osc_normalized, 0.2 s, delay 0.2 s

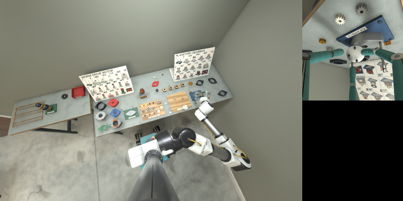R 310 -650 70, 53 -52 -67, 84 41 35, 46, tips 0 -30 199, 25 15 199, -25 15 199. Base. Camera 83 -29 1009, 34 -11 -93, -33 -94 -1

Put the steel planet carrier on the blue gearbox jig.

[0.000, 0.000, 0.000, 0.000, 0.000, 0.000, 0.38, 0.000, 0.000, 0.000, 0.000, 0.000, 0.000, 0.000, 0.000, 0.000, 0.000, 0.000, 0.000]
